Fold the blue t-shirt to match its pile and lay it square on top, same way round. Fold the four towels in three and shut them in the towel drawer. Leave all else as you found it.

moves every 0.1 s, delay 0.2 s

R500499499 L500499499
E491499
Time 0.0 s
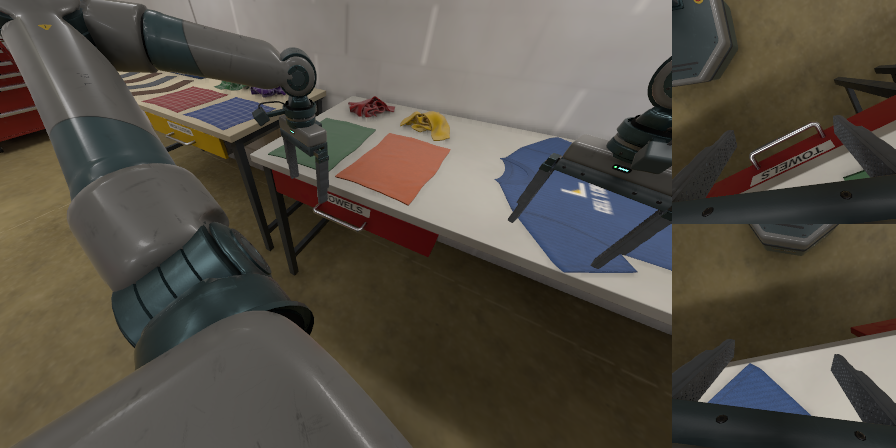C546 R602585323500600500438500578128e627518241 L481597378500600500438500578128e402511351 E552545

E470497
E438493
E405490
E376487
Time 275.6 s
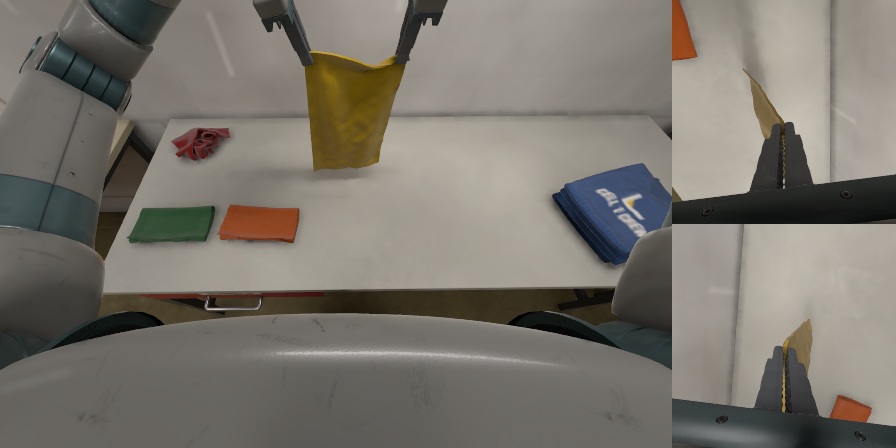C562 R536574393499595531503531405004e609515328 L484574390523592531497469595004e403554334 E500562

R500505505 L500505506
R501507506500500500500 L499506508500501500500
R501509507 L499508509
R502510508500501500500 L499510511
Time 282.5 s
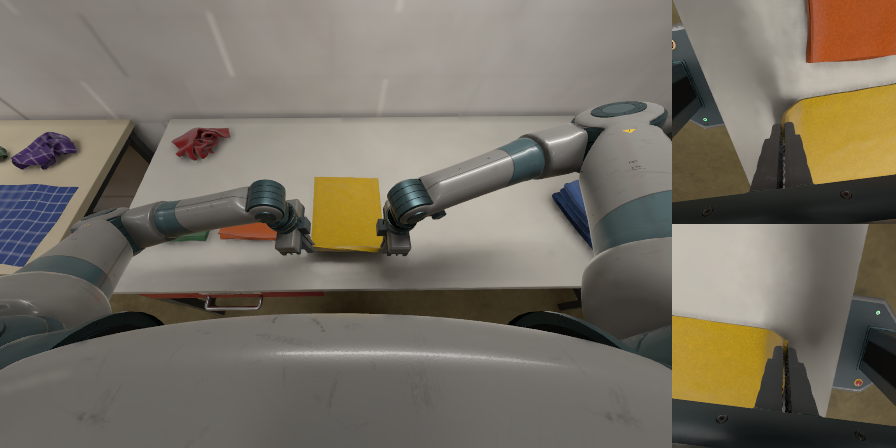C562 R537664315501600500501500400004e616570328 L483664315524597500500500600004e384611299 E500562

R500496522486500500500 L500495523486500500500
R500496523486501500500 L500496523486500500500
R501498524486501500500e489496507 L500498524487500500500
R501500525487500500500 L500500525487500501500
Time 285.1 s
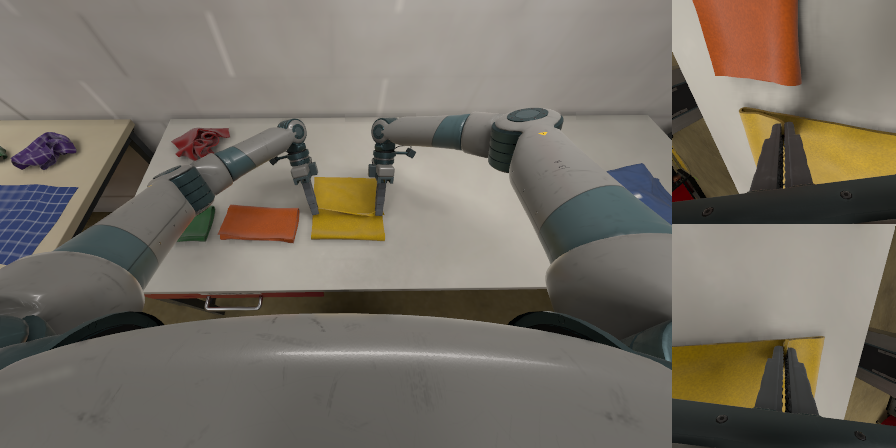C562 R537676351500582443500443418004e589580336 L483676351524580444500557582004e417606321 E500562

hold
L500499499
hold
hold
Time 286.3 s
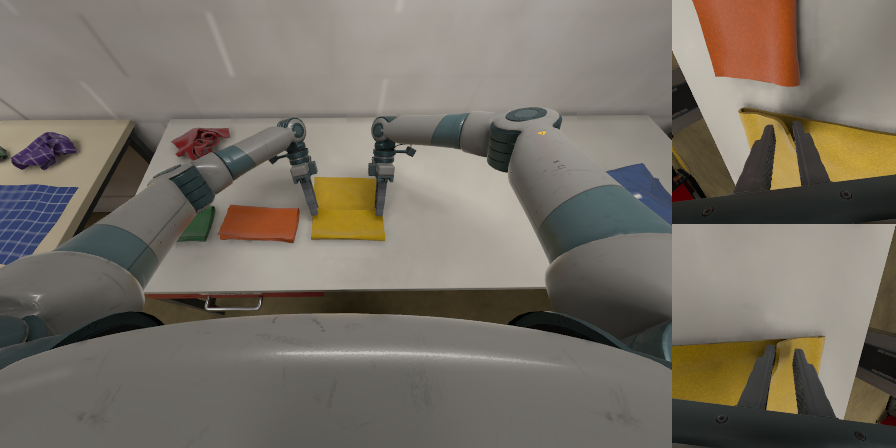C562 R537676353500582442500442418024e588580336 L482676352524579444500557582024e417605322 E500562

R500483511 L495483510
R500480509 L496480508
R500481509503500500500 L497480509502500501500
R500486512507500500500 L500486512506501502500
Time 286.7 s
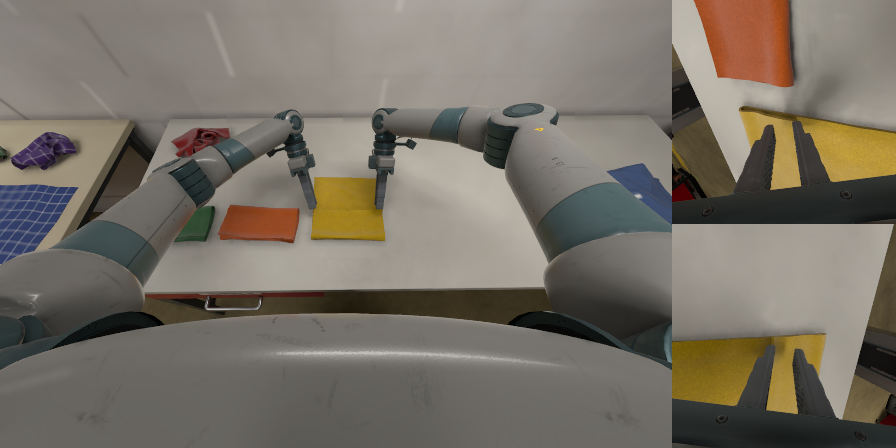C562 R537672357500582443500443418024e586578337 L481672356524579444500557582024e418602324 E500562

R500491516511499500503e505485503 L501492517511501504503
R500495521515499500500e507484502 L503496522515501506500e501486508
R499497525517500500500e507485502 L503497526518502507500
R499497527519500500500e509485501 L503497528519502507500
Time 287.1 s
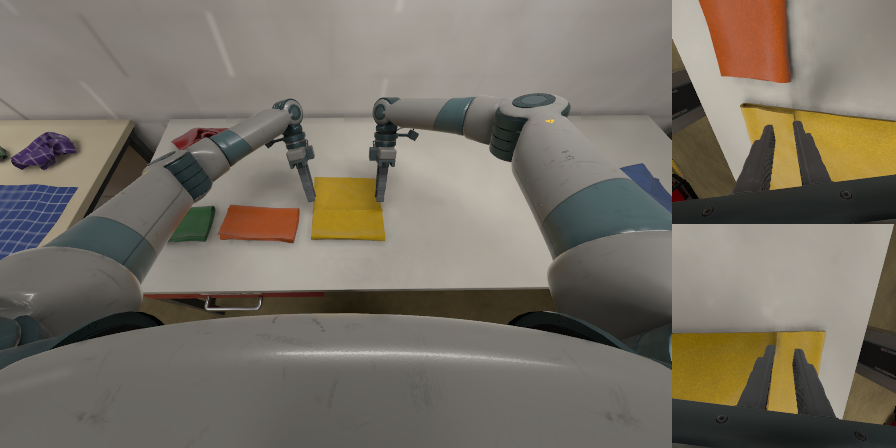C562 R537667362500585448500448415027e588574338 L480667361522583449499553585027e417599325 E500562

R498498528519500500504 L503498530519502507504
R499498530520500500500 L503499532519502507500
R499502532520500500500 L504502534519502507503
R498505536519500500500 L505505538519502507500
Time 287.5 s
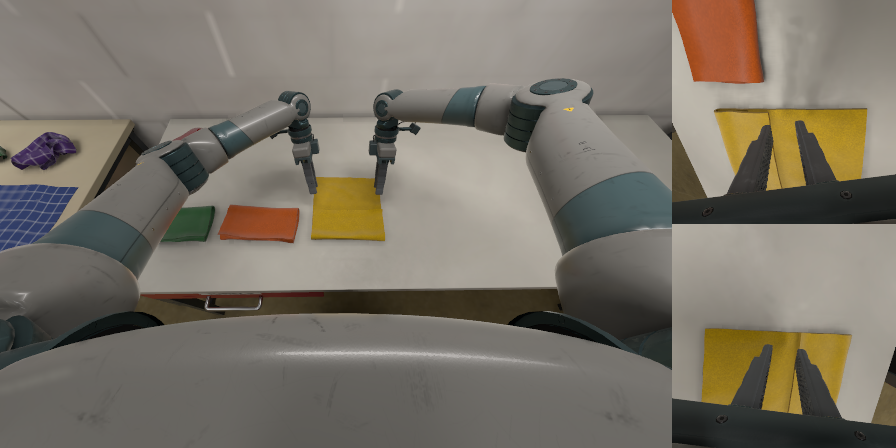C562 R536666371500594466501466406031e592568338 L481666370514593467498534594031e417594328 E500562

R498509535517499500504 L505509537518502506500
R498510532515499500500 L504510534516502505500
R499509525513500500500 L502509526513501504500
R499506517509500500500e495502501 L502506518509501503500
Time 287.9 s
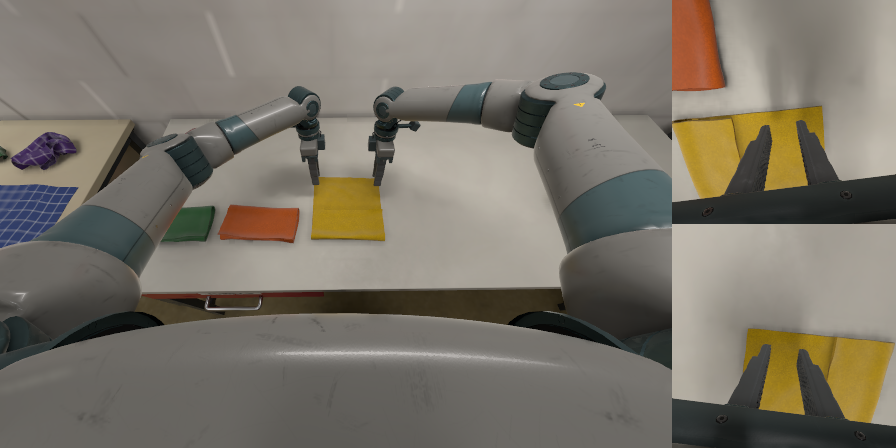C562 R535668383500599487501487401035e593566338 L482668383505599487498513599034e420592330 E500562

R499504509506500500500 L501504510506500502503
R499501504
hold
hold
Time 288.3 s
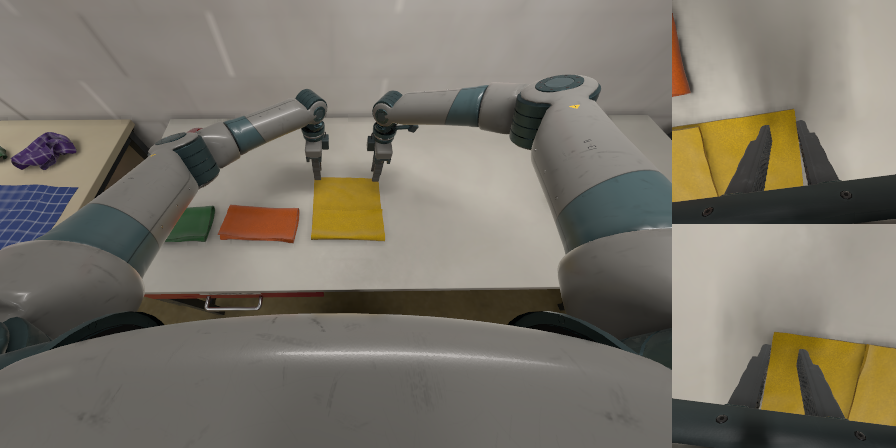C562 R535671390500600499501499400035e592567338 L483671390500600499499501600035e423592330 E500562

hold
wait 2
R500504499 L500504499
R501511499 L500510499
R501517498 L501516499500501500500
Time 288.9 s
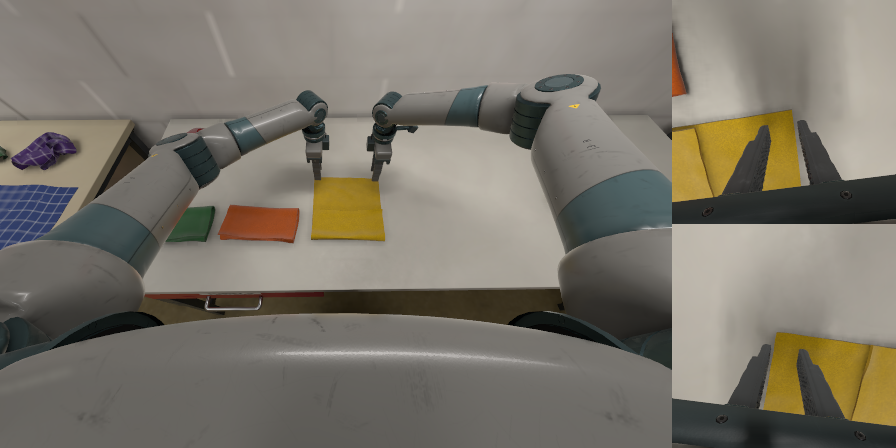C562 R535671390500600500501500400035e592567338 L483672391500600500499500600037e423592330 E500562

R501519499 L502518498
R501516498 L502516498
R501512499 L501511498
L500505499
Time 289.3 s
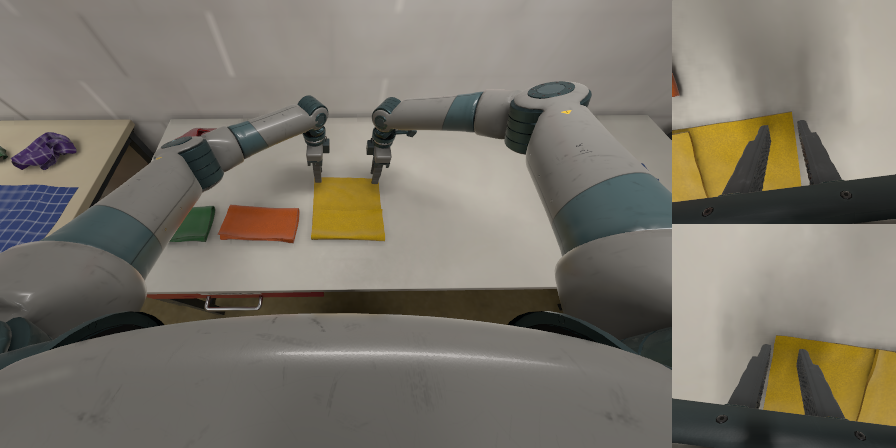C562 R535676390500600500501500400035e591570338 L483676391500600500499500600037e425594330 E500562

hold
hold
hold
R500500498 L500500499
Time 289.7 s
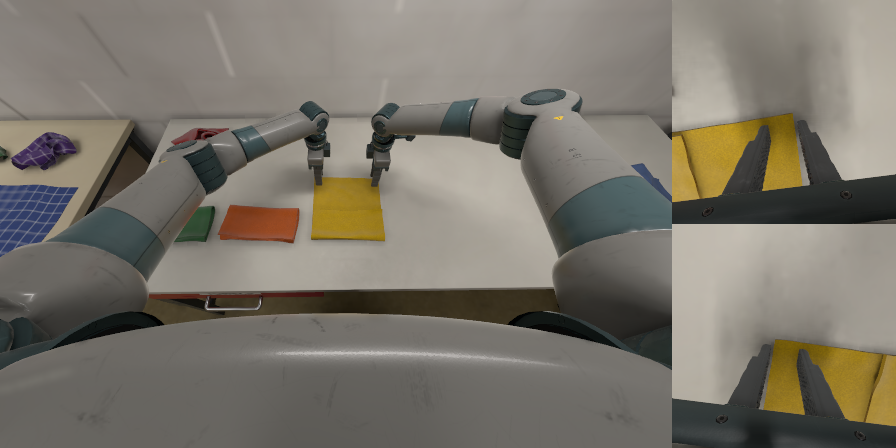C562 R536680390500600500501500400035e590572337 L484679391500600500499500600037e426596329 E500562

R500501498 L500501499
R500502498 L500502499
R500502499 L499502498
R499503499 L499503498
R499503499 L499503498
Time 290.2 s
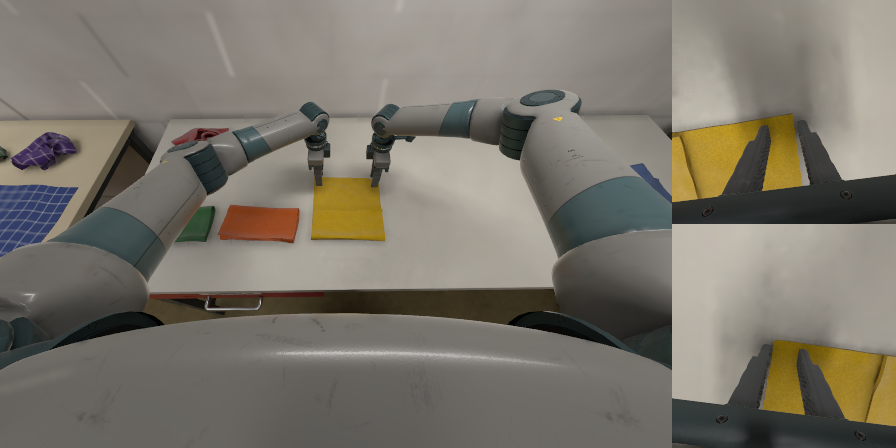C562 R536680390500600500501500400035e590573337 L484680391500600500499500600037e427596329 E500562

R499503499 L500503499
L500503499
hold
hold
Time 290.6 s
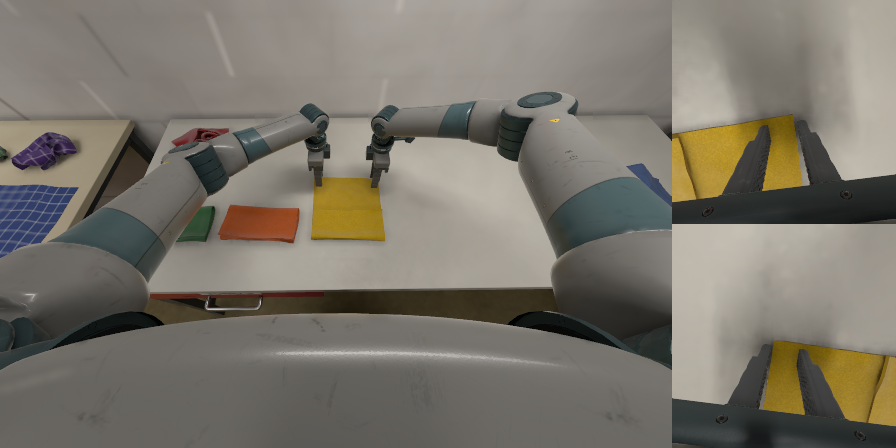C562 R535681390500600500501500400036e590574338 L483681391500600500499500600036e427596329 E500562

hold
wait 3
R500502499500501500495 L500502499501500500495
hold
hold
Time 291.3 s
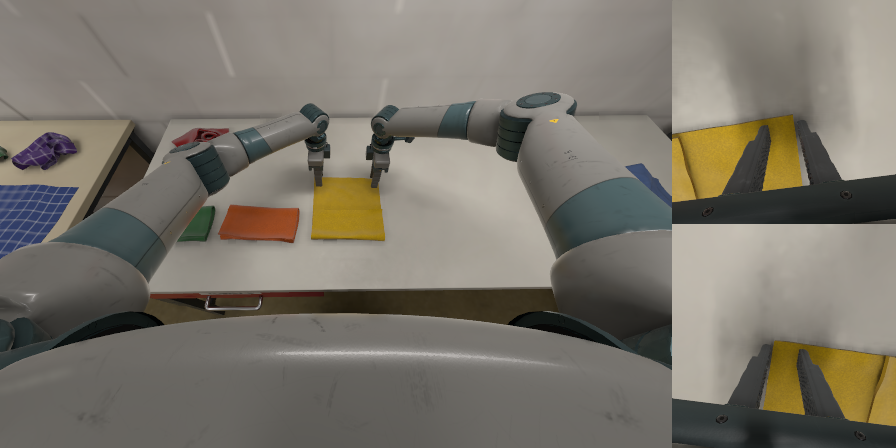C562 R535681391500600500501500400036e590574338 L483681391500600499499501600037e427596330 E500562

R499501499
R499501499501500500495 L499502499500500500493
hold
hold
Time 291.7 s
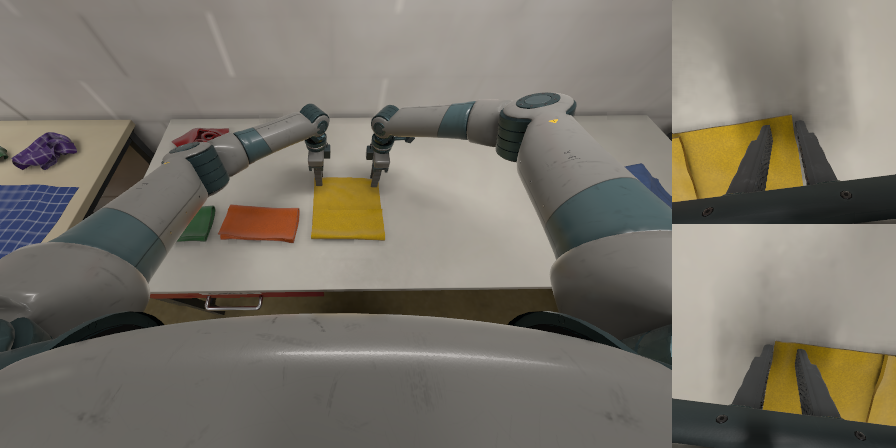C562 R536681391500600500500500400026e590574338 L484681391500600500500500600025e427597330 E500562

R500502499
R500502499500500500496 L500502499501500500497
hold
R500501499
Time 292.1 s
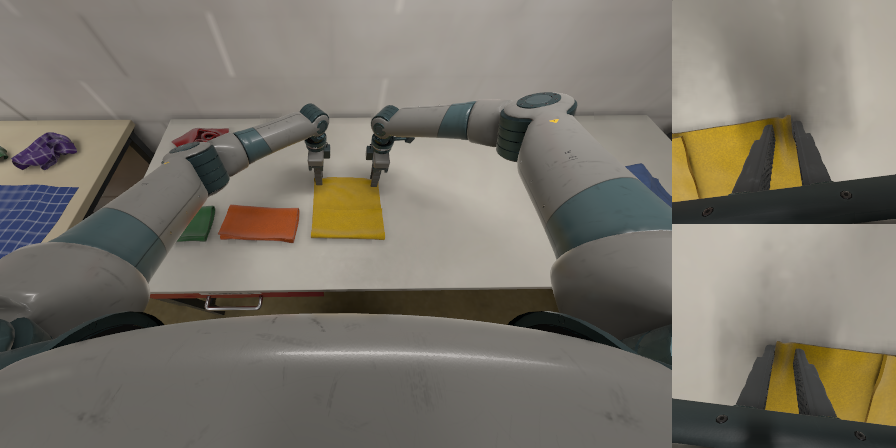C562 R535681391500600500500500400022e590574338 L484681391500600499500501600022e427596330 E500562

hold
R500502500500499500495 L499503500500500500495
hold
L499502500
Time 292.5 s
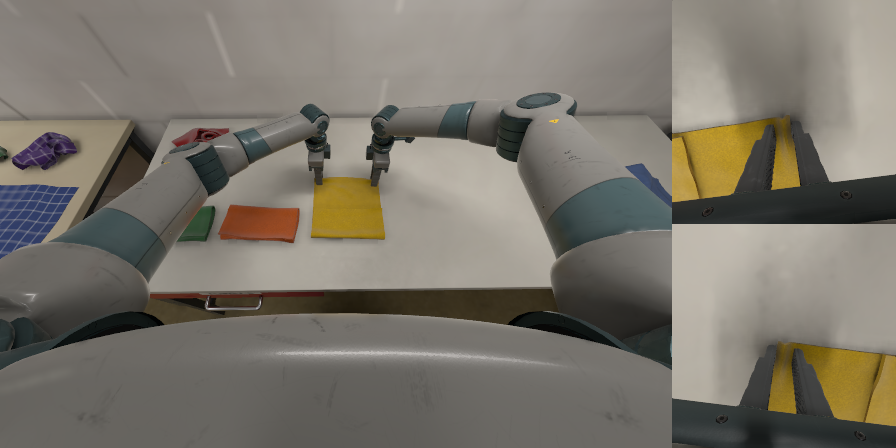C562 R536681390500600500500500400017e590574338 L484681391500600500500500600017e427597330 E500562

R500501499
R500502499501500500495 L499502499501500500495
hold
hold
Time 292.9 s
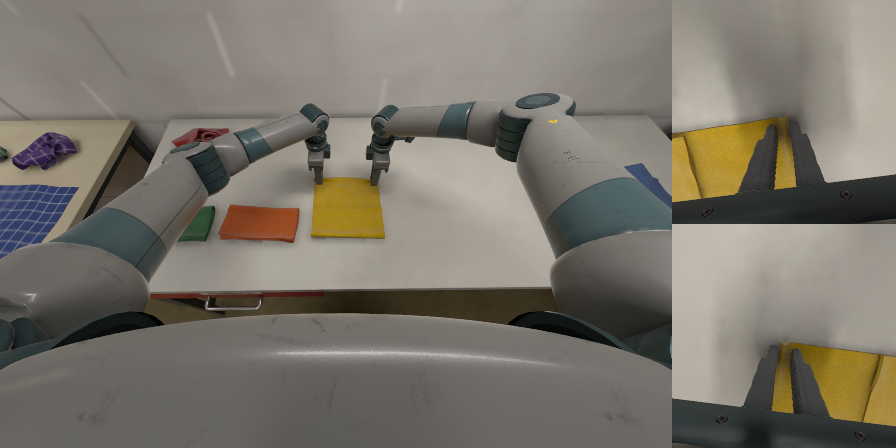C562 R535681391500600499501499400013e589574338 L484681391500600499500501600013e427596330 E500562

hold
R500501500500500500495 L500502499500500500495
hold
R500502499 L500503499
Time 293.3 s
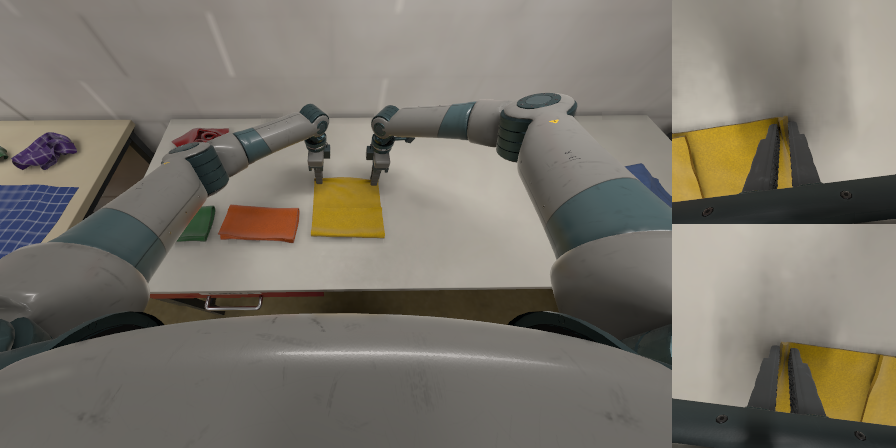C562 R535681391500600500501500400007e590574338 L484681391500600500500500600007e427597329 E500562

hold
L499502499
hold
hold
hold
L499503499
hold
hold
hold
L500502499
hold
hold
L499503499
hold
L499502499
hold
hold
L499503499
hold
hold
hold
L499502499
hold
hold
L499503499
hold
hold
hold
L499502499
hold
hold
L499503499
hold
hold
L499502499
hold
R500503499
R500502499 L499503499
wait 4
L499502499
hold
hold
L499503499
hold
hold
hold
L499502499
hold
hold
L499503499
hold
hold
R500501499501500500500 L499501499
R500499498502500500500 L499500498502499500500
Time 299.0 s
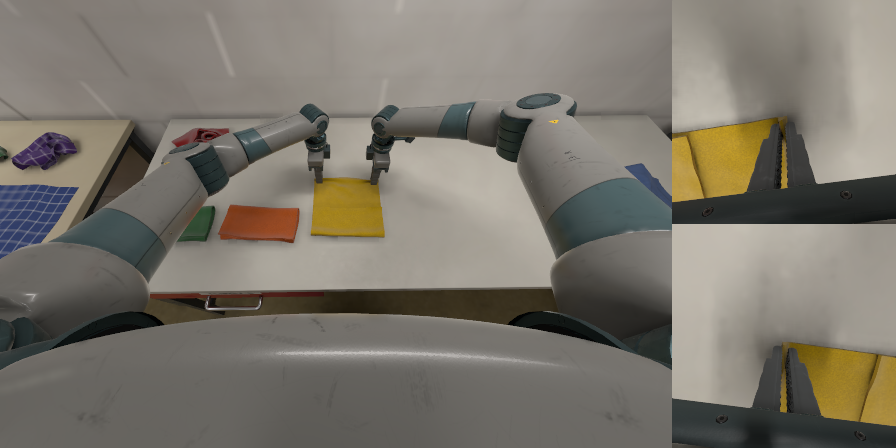C562 R535681391500600500501500400007e590574338 L484681391500600500500500600007e427597329 E500562

R500496497503500499500 L499496497503499500500
R500492495504500499500 L500492495504500500500
R500486493506500500500 L500487493506500500500
R499482490507500500500 L500483490507500500500
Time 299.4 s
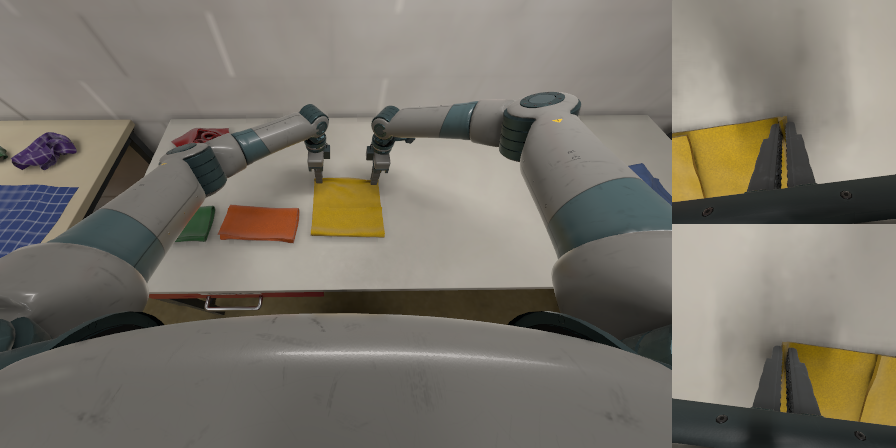C562 R535681390500600502501502400007e591574337 L483681391500600502499498600007e426597329 E500562

R499478487508500500500 L500479487508500500500
R499476485509500500500 L500477484509500500500
R499475482509500500500 L499476482509500500500
R500476479509500500500 L499476479509500500500
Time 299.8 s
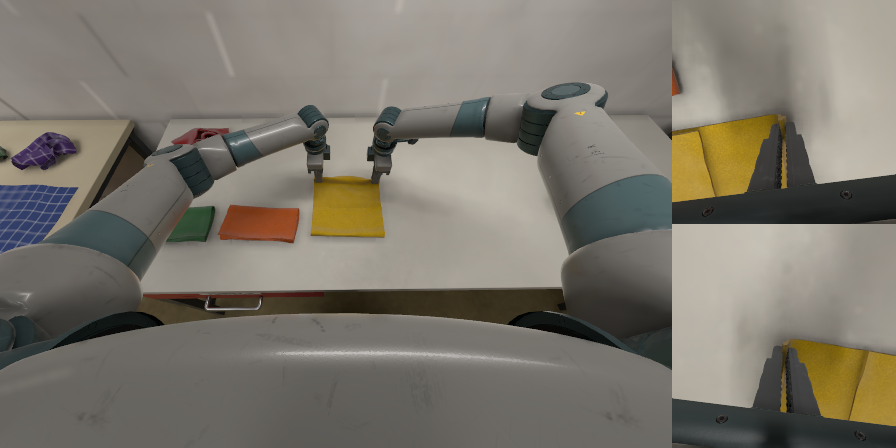C562 R535675387500599510501510401007e596569336 L484675388500599510499490599006e419597327 E500562

R500477476509500500500e518485495 L500477476509500500500
R499479473509500500500 L500479474509500500500
R499482472508500500500 L500483471508500500500
R499486469508500500500 L499486470508500500500
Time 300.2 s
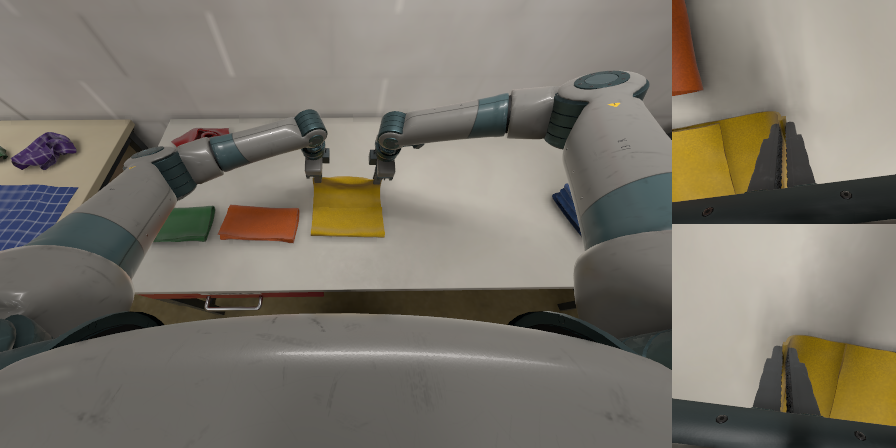C562 R536667380500598521501521402007e604563335 L484667381500598521499479598006e411596325 E500562

R500489469508500500500 L499489468508500500500
R499492467508500500500 L500492468508500500500
R499495467508500500500 L500495467508500500500
R499499467508500500500e505510496 L500499467508500500500e492508491
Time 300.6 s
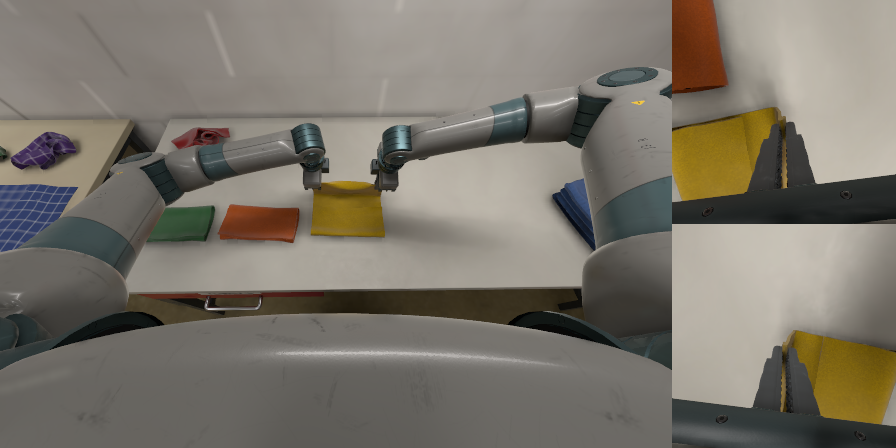C562 R536662370500595531501531405006e610561332 L484662371500595531499469595006e404597322 E500562

R499503467508500500495 L500503468508500500500
R499507468508500500500 L500507468508500500500
R500510469508500499500 L499510468507500500500
R499512470508500500500 L499511469507500500500
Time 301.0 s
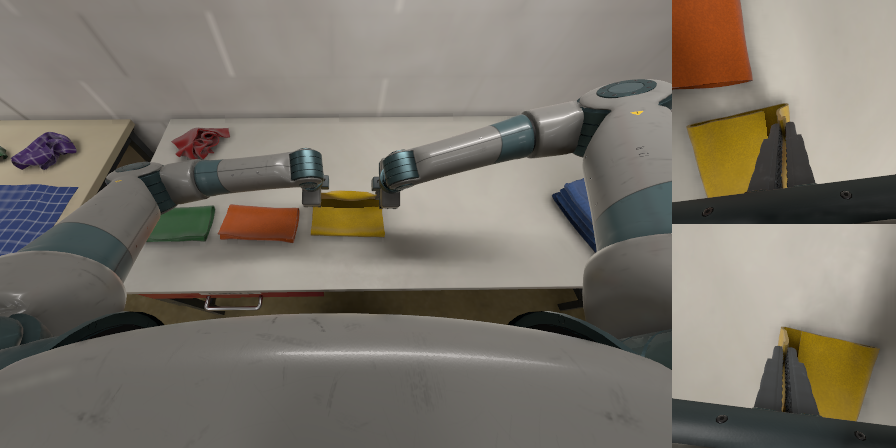C562 R536662360499592540501540408004e613564331 L484662360500592540499460592006e401600319 E500562

R499513471508500500500 L499513471507500500500
R499515472507500500500 L500515473508500500500
R499515476507500500500 L500516476507500500500
R499515479507500500500e493525495 L500516479506500500500
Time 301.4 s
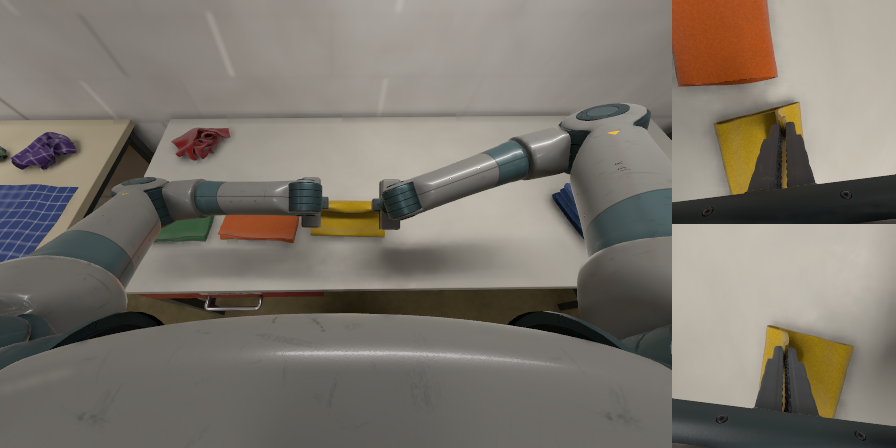C562 R536666350499588548501548412004e613572329 L484666351500588548499452588006e400606314 E500562

R499514482506500500500 L500514483505500500500
R499512485505500500500 L500512485505500500500
R500510488504500499500 L500509488504500500500
R500507490504500500500 L500508489503500500500
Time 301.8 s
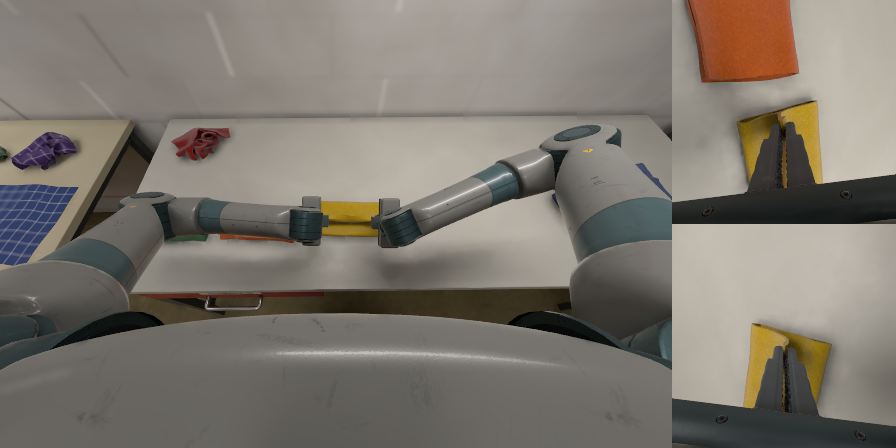C562 R536672343499584554501554416004e612581327 L484672344499584554499446584006e400612310 E500562

R500505493 L500505493502500500500
R500503495502500500500 L499503495
L499501497501500500500
L499501498
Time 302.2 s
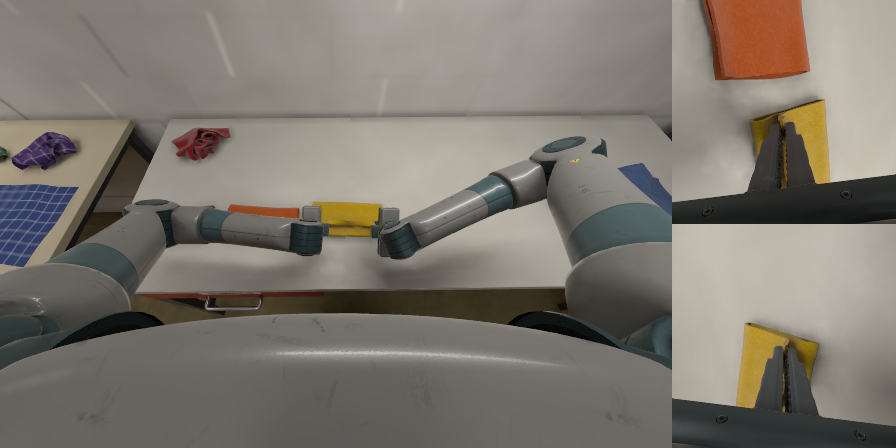C562 R536674340499582557501557418004e610586325 L484674341499582557499443582006e400616307 E500562

hold
hold
L500499499
hold
R500499499500500500520 L500499499500500500518
